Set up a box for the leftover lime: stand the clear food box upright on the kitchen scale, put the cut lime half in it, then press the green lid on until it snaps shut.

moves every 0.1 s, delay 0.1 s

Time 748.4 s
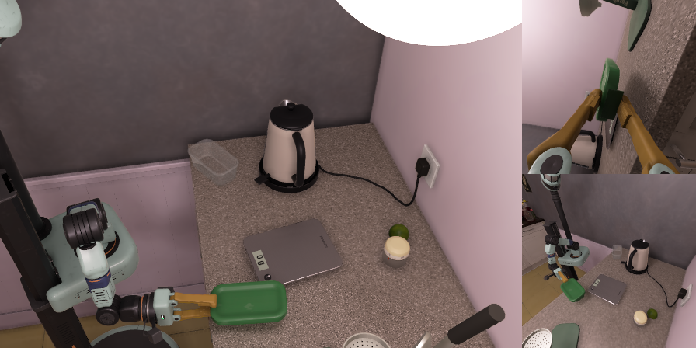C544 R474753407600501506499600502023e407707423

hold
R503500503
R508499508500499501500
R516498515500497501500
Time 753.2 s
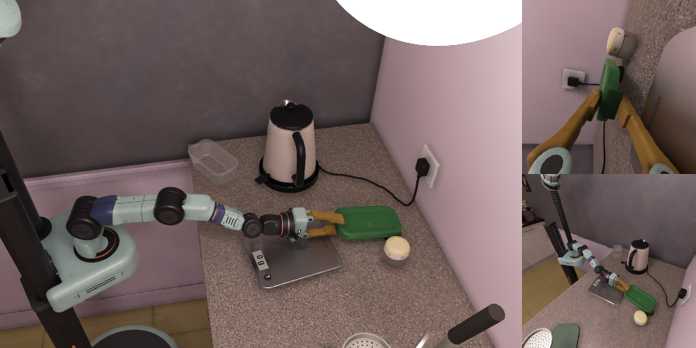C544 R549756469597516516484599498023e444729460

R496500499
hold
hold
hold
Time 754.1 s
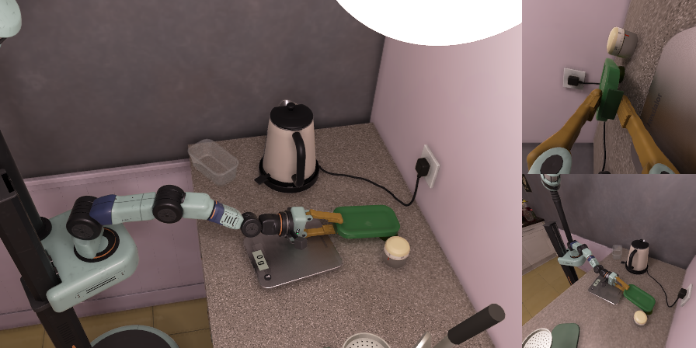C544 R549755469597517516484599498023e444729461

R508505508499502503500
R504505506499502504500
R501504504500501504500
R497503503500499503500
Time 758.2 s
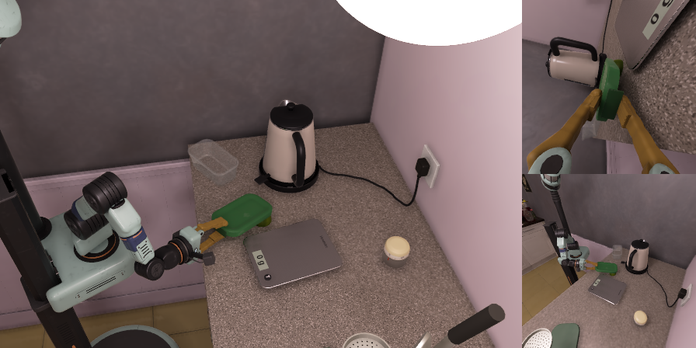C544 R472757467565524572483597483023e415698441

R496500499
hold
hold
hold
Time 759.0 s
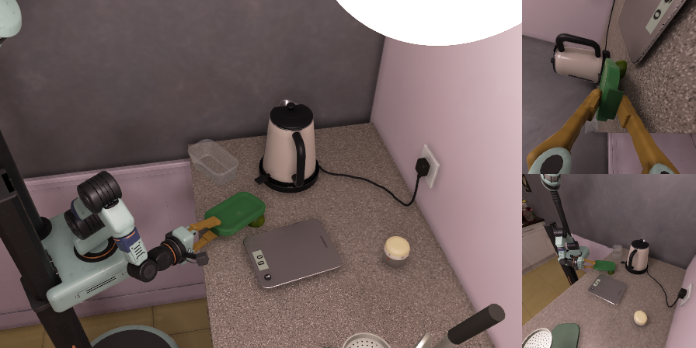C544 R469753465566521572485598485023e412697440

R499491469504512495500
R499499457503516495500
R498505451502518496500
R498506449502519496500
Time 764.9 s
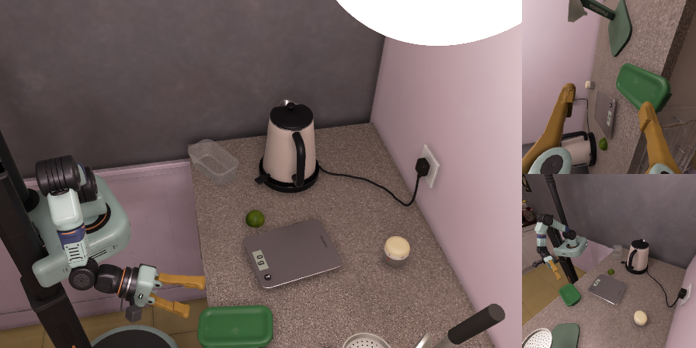C544 R465736402593537500463593498099e402669428

R500479500e500478500
R500479500e500479500
R500482500e500481498
R500487500e501485496
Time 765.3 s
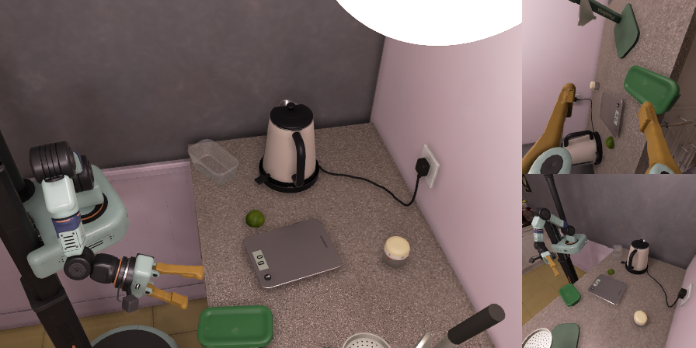C544 R465728402593537500463593498099e402663428

Re501492497
hold
hold
hold
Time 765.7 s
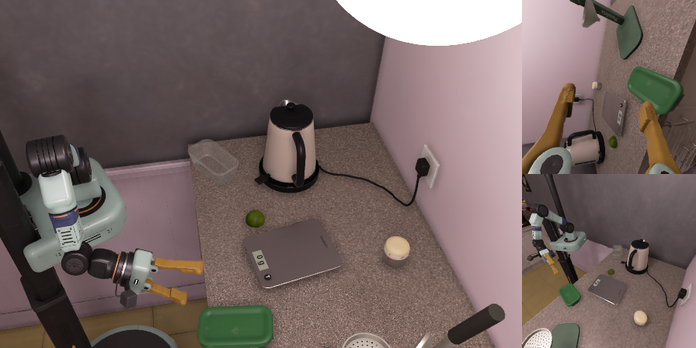C544 R465725402593537500463593498099e402659427

R500499500
hold
R500499501
R501500506500499502500
R503501513500497504500
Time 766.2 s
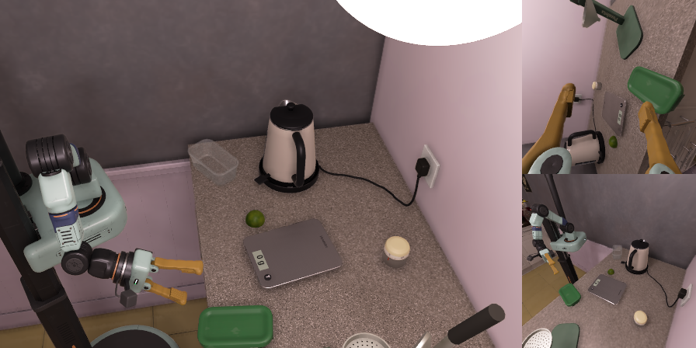C544 R465724402593537500463593498099e402659427

R505501522500495507500
R506502532501493510500
R507503541501491512500
R508503547500490514500
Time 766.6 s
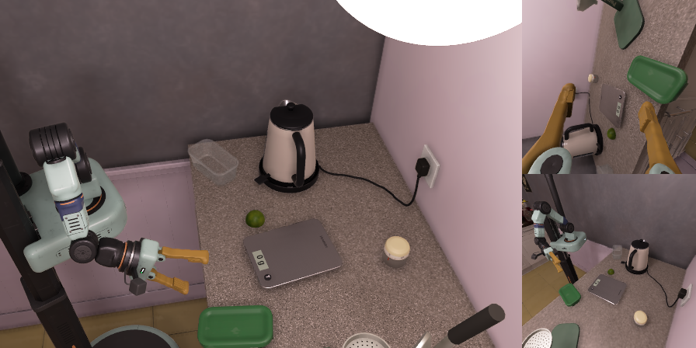C544 R467725413587548507452588495099e404653435

R509503550500489515500
R509503550501489515500
R509503550501488515500
R508503550501488515500
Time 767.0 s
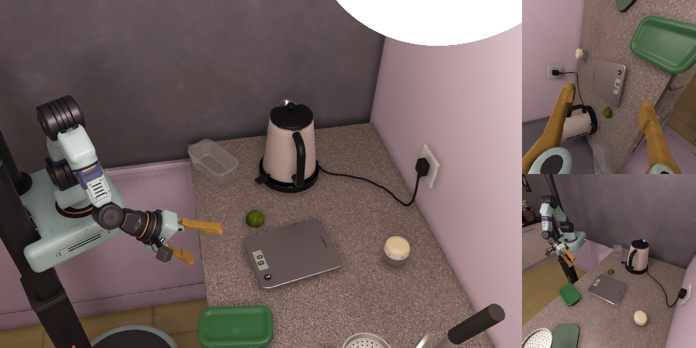C544 R470726431575563518438577487099e405649445

R507503550501489515500
R506503550501489515500
R505504551501488515500
R503504551501488515500
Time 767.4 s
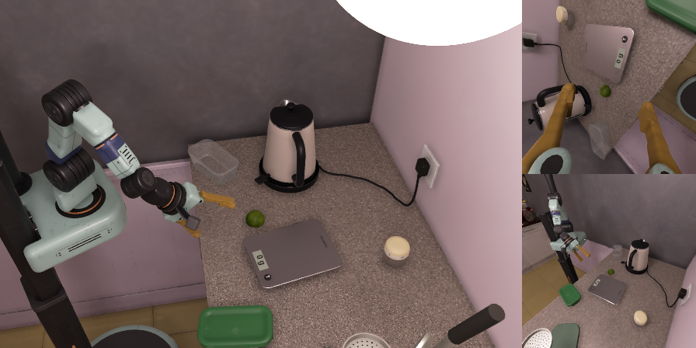C544 R472728452556578528425562477099e406648453

R501505551501489515500
R499505551502489515500
R497506551502489515500
R495507552501489515500
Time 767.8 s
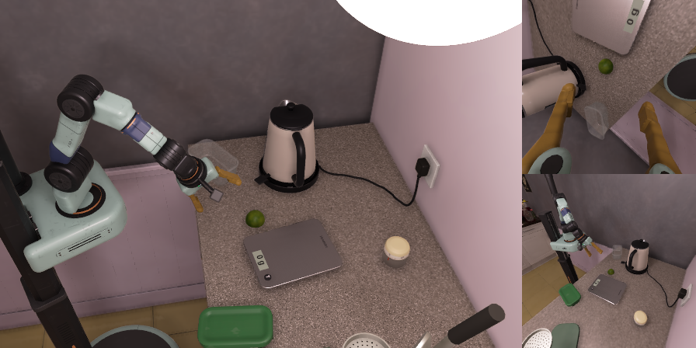C544 R472730475530588536418543463099e414650460

R493508553501489516500
R492508553502489516500
R490508553502489515500
R489509553502489515500
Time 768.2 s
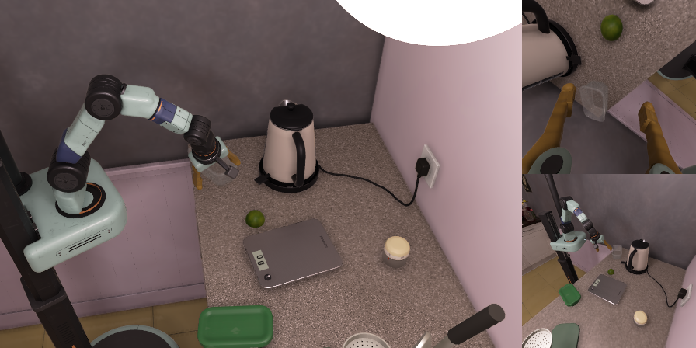C544 R470733494507592538417527451099e421654466

R488509552501489515500
R489509552501489515500
R489510551502490514500
R490513546502492512500
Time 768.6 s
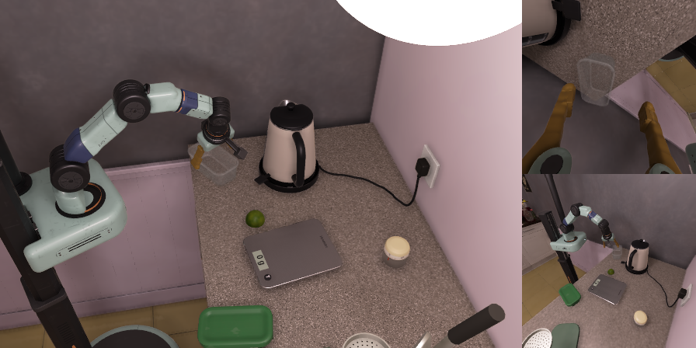C544 R465736516482591537422509439099e431666477

R492518537502495509500
R495519527501497505500
R498515517
R499510509
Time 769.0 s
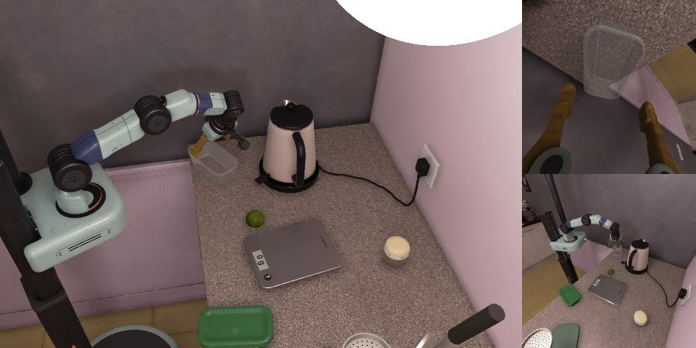C544 R461743532467588535427499432099e436683487

R500505504
R500502501501500500500
hold
hold
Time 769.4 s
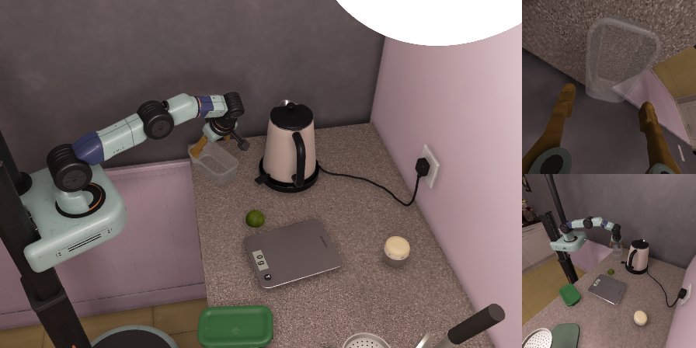C544 R460746535466587536427500432099e437686489

hold
R500503500
R500507501
R499512502
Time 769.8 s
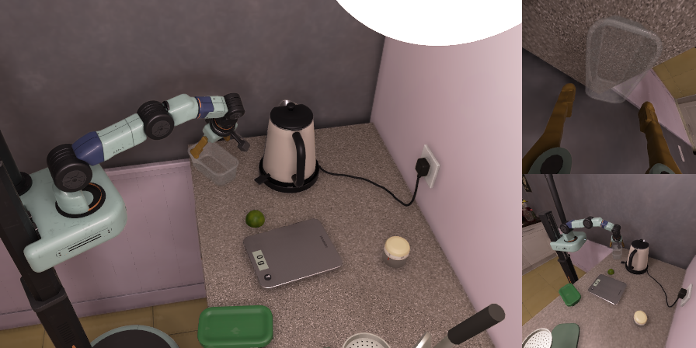C544 R460747535466587536427500432099e437687489

R499516502
R498519502
R499517502
R499513501
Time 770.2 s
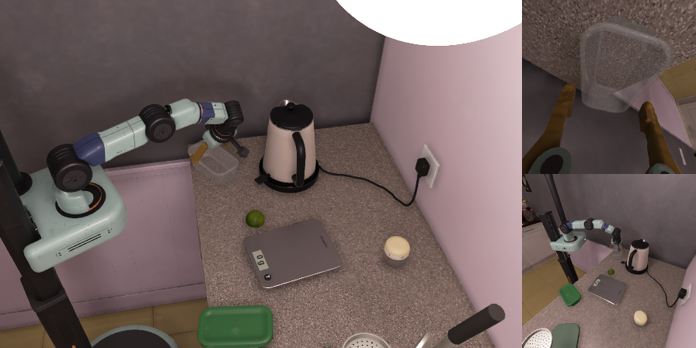C544 R460754536466587536427500432099e437689489

R500509501
hold
R500501500
hold
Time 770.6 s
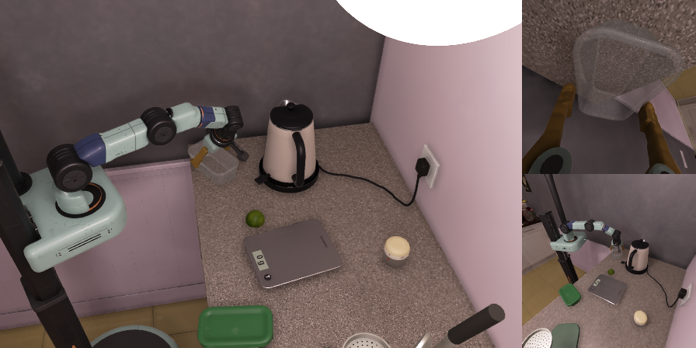C544 R460757536466587536427500432099e437692490

R500500500500500500486
hold
hold
hold
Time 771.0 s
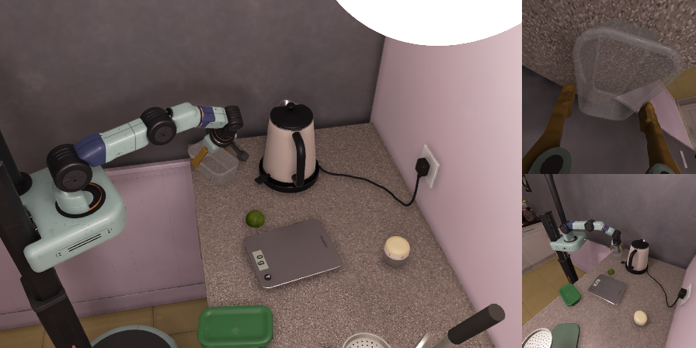C544 R460757536466587536427500432099e437692490

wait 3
R500500500500500500494
hold
hold
R500494499
R500487498500501500500
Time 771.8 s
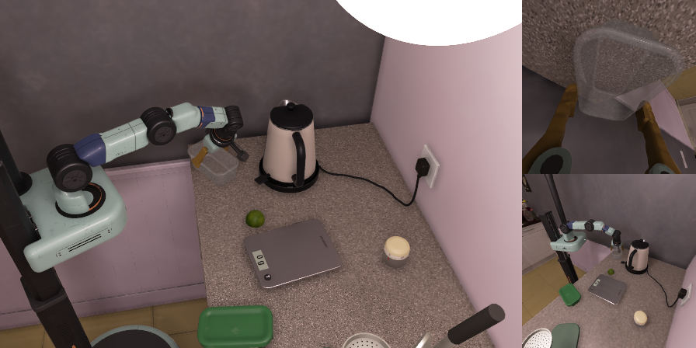C544 R460757536466587536427500432091e437692490

R501476497500504500500
R502468494500506500500
R506469485500511500500
R510476476500516500500
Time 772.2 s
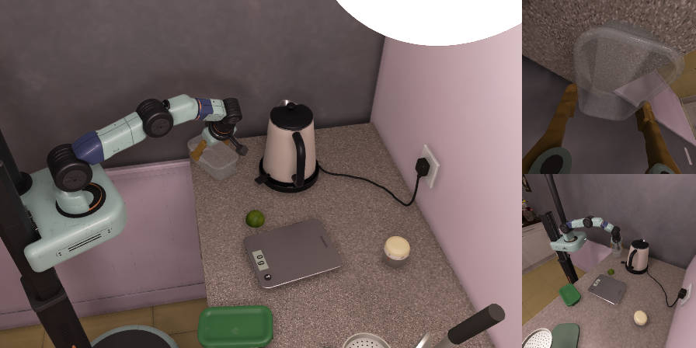C544 R460748535469587537424500436091e436683488

R512486470500518501500
R514495468500519501500
R515499468499519500500
R515500468499519500500
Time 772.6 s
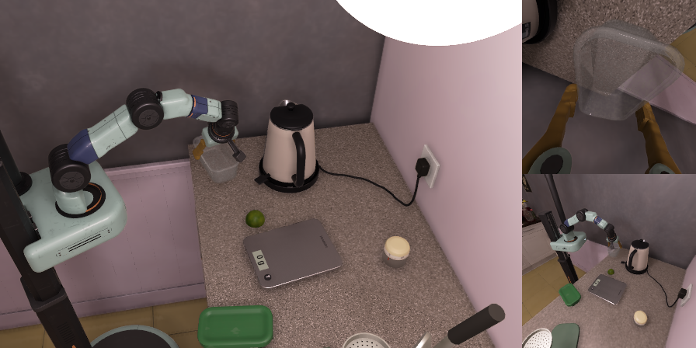C544 R465741524478587545410500457091e434671479

R515500468499519500500
R516500468499520500500
R517499469499520500500
R518499469500519500500
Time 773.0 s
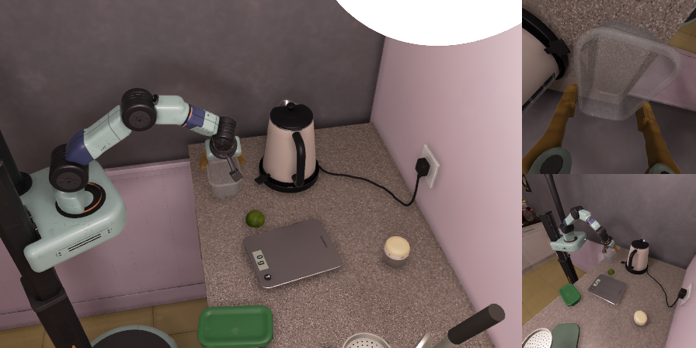C544 R472741510492587549401500484091e433666471

R519500470500519500500
R520500470499519500500
R522500471499520500500
R523500471499520499500
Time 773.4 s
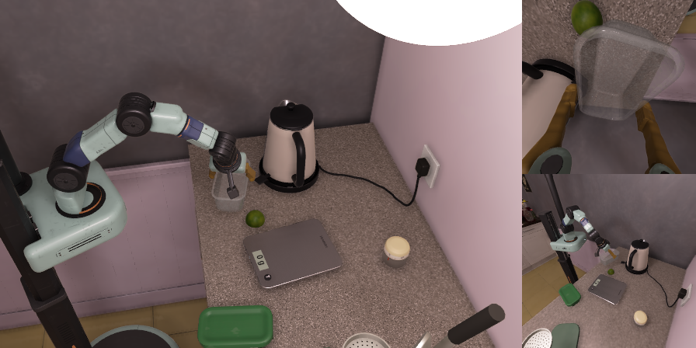C544 R480741498505587549401499512091e433665465

R524501471499520499500
R525501472499519500500
R526501473500519500500
R527501473500520499500
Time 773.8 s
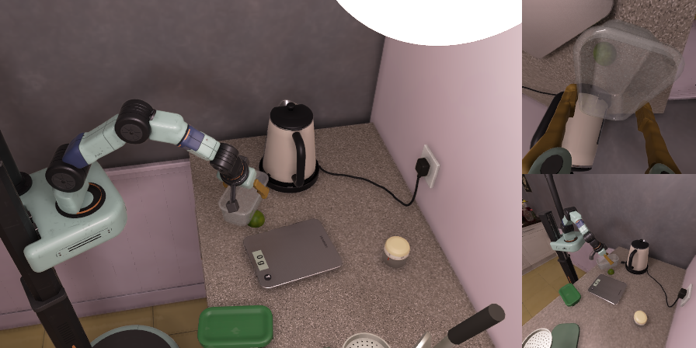C544 R490741486519587545408499539091e434666460

R529501473499520499500
R530501474499520500500
R530502475499519500500
R530502475500519499500
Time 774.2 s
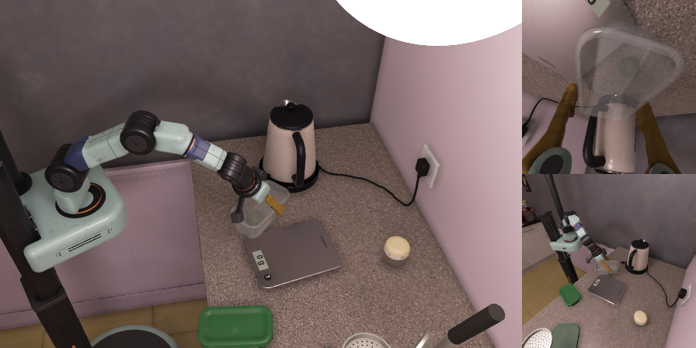C544 R504742473532587537425499566091e438673456

R530502475500520499500
R528503476499520500500
R523509480499517500500
R517515486500514499500
